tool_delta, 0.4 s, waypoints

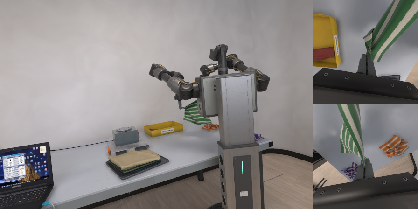R 439 214 1693, 0 100 -1, 1 1 100, 2. L 196 251 1696, 0 100 -1, 23 -1 -97, 2. Base. Camera 545, -1 12 99, 99 11 0

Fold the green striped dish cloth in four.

R499561511499500500498 L514441512501500520498 B500500499
